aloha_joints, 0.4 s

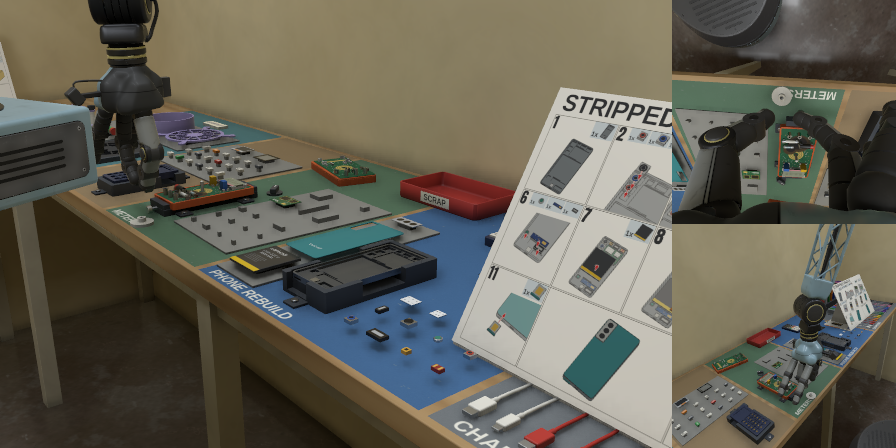R joints -16 30 8 132 -14 19 -34, 492 181 82, 0 -1 -100, 34 94 -1, 24, tips 0 -25 176, 30 124 157, 0 23 178, -30 124 157. Torso joints 510. Camera -325 -747 390, 79 53 -32, 55 -83 -2
[-0.274, 0.523, 0.144, 2.305, -0.248, 0.330, -0.589, 0.16, 0.000, -0.025, 0.176, 0.030, 0.124, 0.157, 0.000, 0.023, 0.178, -0.030, 0.124, 0.157, 0.510]

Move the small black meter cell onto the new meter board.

[-0.268, 0.524, 0.141, 2.253, -0.207, 0.381, -0.639, 0.16, 0.000, -0.024, 0.176, 0.030, 0.124, 0.157, 0.000, 0.022, 0.178, -0.030, 0.124, 0.157, 0.510]
